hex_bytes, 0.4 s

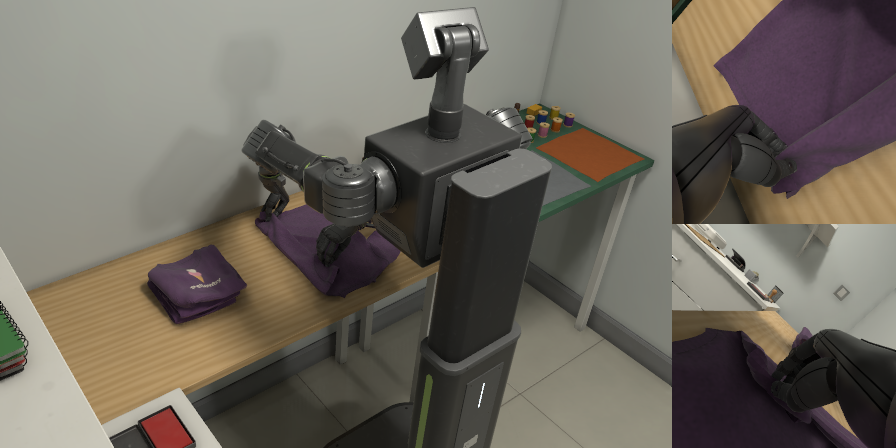R 22 1153 1409, -34 88 -33, -63 -47 -61, 0, tips 14 38 102, 19 49 105, 4 48 104, -10 44 102, -24 45 92. L -143 1150 1586, -39 85 -35, -63 -53 -57, 0, tips 12 -36 103, 14 -46 106, 3 -45 105, -11 -38 102, -23 -41 92. Base. Camera 1181, 2 59 81, 100 -3 0

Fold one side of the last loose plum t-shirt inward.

8077BB7E58537FA7EEFFF7EB77F83B8058518257FE81F81080082E8007FF82D8007FF7D67F68597FD7FEFFF7F388F8408097AA81D7FD7CF80B8007C78017F47D9800800800800
